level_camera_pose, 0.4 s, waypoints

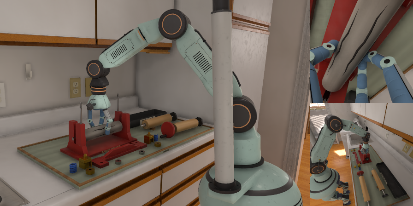R -221 344 1068, 0 100 0, -76 0 64, 27, tips 0 -52 146, 5 5 146, -5 5 146. Base. Camera 426, 1 21 98, 100 -4 0
R445586517500600500424500564027t500500500i500500500m500500500 B500500500

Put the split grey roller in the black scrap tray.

R446546519500600500424501564042t500543487i461475454m538476454
